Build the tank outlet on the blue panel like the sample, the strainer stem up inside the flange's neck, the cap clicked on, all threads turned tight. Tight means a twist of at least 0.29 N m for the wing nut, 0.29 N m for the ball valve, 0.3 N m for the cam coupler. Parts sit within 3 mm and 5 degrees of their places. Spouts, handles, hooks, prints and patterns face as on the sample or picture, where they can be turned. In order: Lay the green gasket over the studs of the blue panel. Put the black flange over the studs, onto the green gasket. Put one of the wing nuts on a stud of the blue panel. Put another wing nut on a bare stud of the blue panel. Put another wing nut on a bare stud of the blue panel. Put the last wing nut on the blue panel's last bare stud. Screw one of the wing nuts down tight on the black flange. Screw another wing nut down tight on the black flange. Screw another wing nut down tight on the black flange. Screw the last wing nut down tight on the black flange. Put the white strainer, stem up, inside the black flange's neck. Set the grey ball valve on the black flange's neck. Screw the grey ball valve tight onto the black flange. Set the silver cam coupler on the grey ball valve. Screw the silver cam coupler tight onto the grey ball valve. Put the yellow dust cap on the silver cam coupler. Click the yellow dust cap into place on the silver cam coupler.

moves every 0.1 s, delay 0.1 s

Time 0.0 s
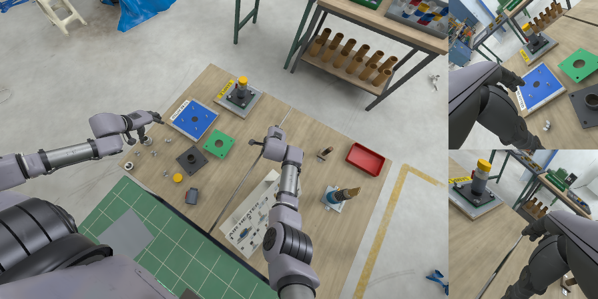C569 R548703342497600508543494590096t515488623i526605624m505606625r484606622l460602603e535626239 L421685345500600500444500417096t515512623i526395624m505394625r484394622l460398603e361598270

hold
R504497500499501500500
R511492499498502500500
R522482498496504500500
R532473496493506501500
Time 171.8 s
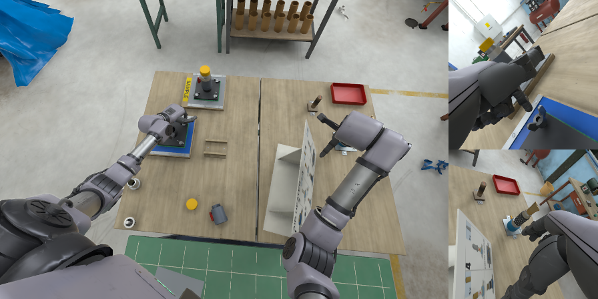C569 R590652314496599488580511559096t515488623i526605624m505606625r484606622l460602603e547632234 L448717376512596524444526422000t581418568i521450624m505463570r489466565l474467560e409644274

L505508494
L506503493
L505501492
L503500492
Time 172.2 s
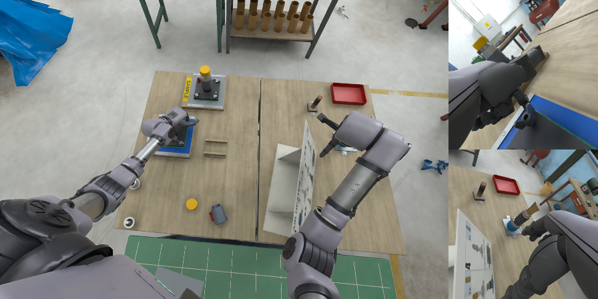C569 R590652314496599488580511559096t515488623i526605624m505606625r484606622l460602603e547632234 L450720374512596524444526422000t582418568i521450624m505463570r489466565l474467560e412645273

L501500492
L499500490
L494501487
L488501486
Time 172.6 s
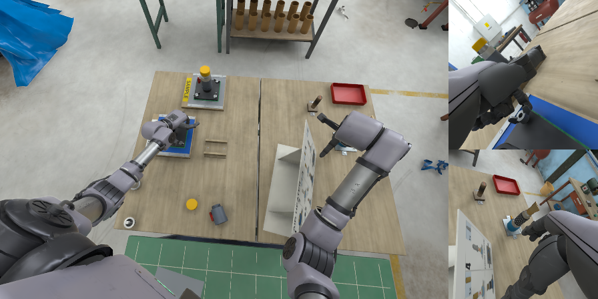C569 R590652314496599488580511559096t515488623i526605624m505606625r484606622l460602603e547632234 L450719370512596524444526422000t582418568i521448625m505463570r489466565l474467560e411646270

L482500491
L480500499
L482499511
L487499519
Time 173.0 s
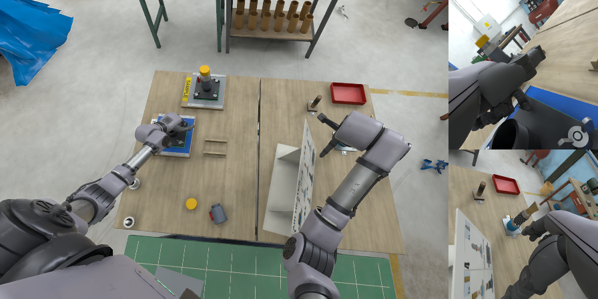C569 R590652314496599488580511559096t515488623i526605624m505606625r484606622l460602603e546632234 L444720367512596524444526421000t582418567i521449624m505463570r489466565l474467560e405645267

L499499522
L508499520
L517499513
L521499504
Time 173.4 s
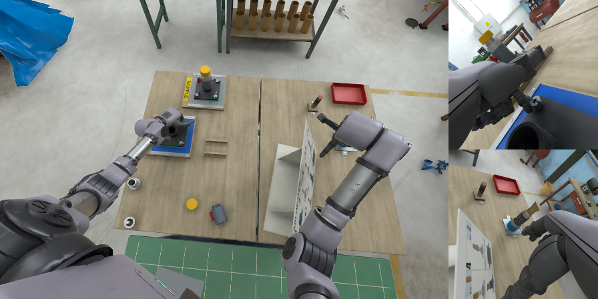C569 R590652314496599488580511559096t515488623i526605624m505606625r484606622l460602603e547632234 L444720375512596524444526422000t582418567i520452623m505463570r489466565l474467560e407643274

L519500493
L513501485
L503501480
L495501480
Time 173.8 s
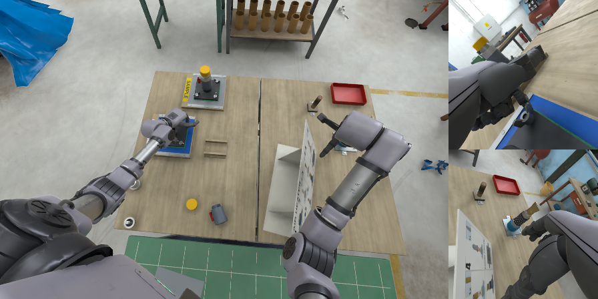C569 R590652314496599488580511559096t515488623i526605624m505606625r484606622l460602603e547632234 L450719372512596524444526422000t582418567i521449624m505463570r489466565l474467560e411646271

L486501486
L481500495
L481500506
L483499515
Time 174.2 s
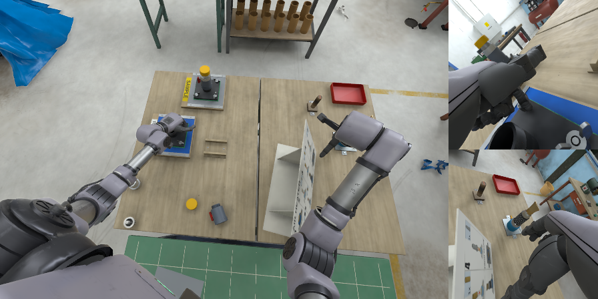C569 R590652314496599487580511559096t515488623i526605624m505606625r484606622l460602603e547632234 L445720367512596524444526421000t582418567i521449624m505463570r489466565l474467560e406645267

L492499521t499500500
L502499522
L513499517
L519499509500499500500t498499500
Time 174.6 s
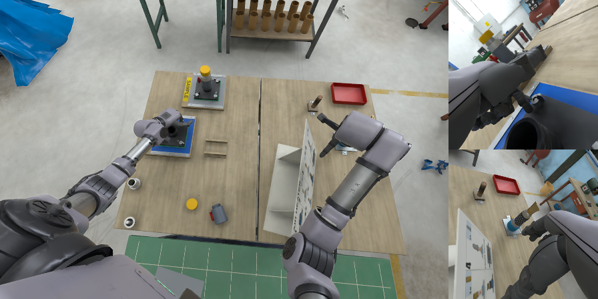C569 R590652314496599488580511559096t515488623i526605624m505606625r484606622l460602603e547632234 L443720374512596524444526422000t582418567i520452623m505463570r489466565l474467560e406643273

L520500497499494501500
L517501488499488503500
L511501481499485503500t502501500
L503500478500485503500t503501500
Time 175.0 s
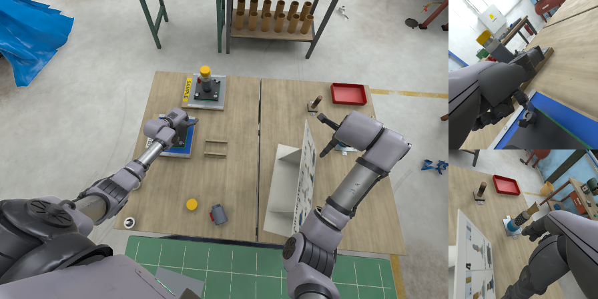C569 R590652314496599488580511559096t515488623i526605624m505606625r484606622l460602603e547632234 L450720373507597524452524416000t580417568i521449624m505463570r489466565l474467560e414646271

L492500482500484503500
L484500488500484503500
L482500498500484502500
L480500508499485503500
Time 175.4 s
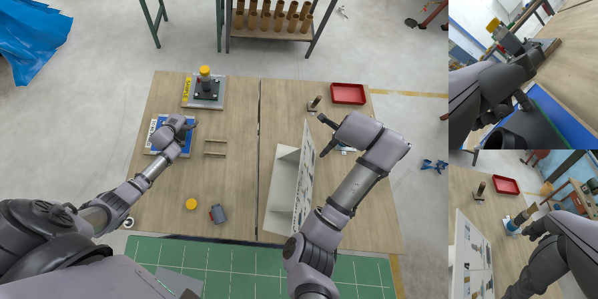C569 R590652314496599487580511559096t515488623i526605624m505606625r484606622l460602603e546632234 L447720366498597523471522407000t583418568i521449625m505463570r489466565l474467560e415649262

L487499518499485503500
L497500520499485503500
L509500518499484503500
L518500512499484503500
